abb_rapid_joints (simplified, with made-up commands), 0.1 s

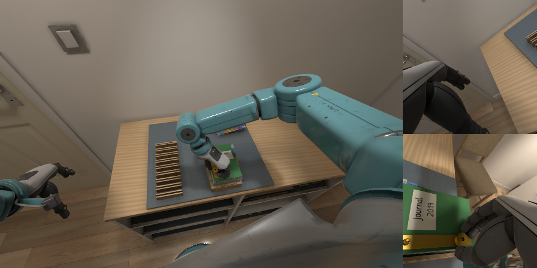R joints 77 29 -103 98 88 -99 -148, 352 -186 123, 6 5 -100, -76 -65 -8, 24, tips 15 27 124, 24 66 125, 6 66 125. L joints 15 32 -14 138 21 -102 33, 400 237 236, 0 0 -100, -100 0 0, 96, tips 15 12 123, 21 -106 124, 4 -106 125. Torso joints 372. Base. Head -23 50. Camera 118 -30 663, 59 -25 -77, -39 -92 0
T_ROB_R: MoveAbsJ [77.0,28.6,-102.8,98.1,88.4,-99.4,-147.5], v10, fine, tool0;
T_ROB_R: g_MoveTo 24.3;
T_ROB_R: Set_thumb [14.9,27.0,124.1];
T_ROB_R: Set_index [24.1,66.2,125.1];
T_ROB_R: Set_middle [6.1,66.4,124.9];
T_ROB_L: MoveAbsJ [15.3,31.8,-13.9,138.4,21.2,-102.3,32.8], v10, fine, tool0;
T_ROB_L: g_MoveTo 96.0;
T_ROB_L: Set_thumb [15.2,12.0,123.1];
T_ROB_L: Set_index [21.2,-105.7,124.2];
T_ROB_L: Set_middle [4.1,-106.2,125.3];
Set_torso [371.7];
Set_base [0.0,0.0,0.0];
Set_head [-23.2,50.4];

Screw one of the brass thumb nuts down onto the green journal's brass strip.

T_ROB_R: MoveAbsJ [80.4,23.2,-110.4,97.2,86.3,-100.7,-158.6], v400, fine, tool0;
T_ROB_R: Set_thumb [15.0,27.0,124.0];
T_ROB_R: Set_index [24.0,66.3,125.1];
T_ROB_R: Set_middle [6.1,66.5,124.9];
T_ROB_L: MoveAbsJ [15.3,31.7,-14.0,138.4,21.0,-102.2,32.8], v10, fine, tool0;
Set_torso [372.6];
Set_head [-23.1,50.4];
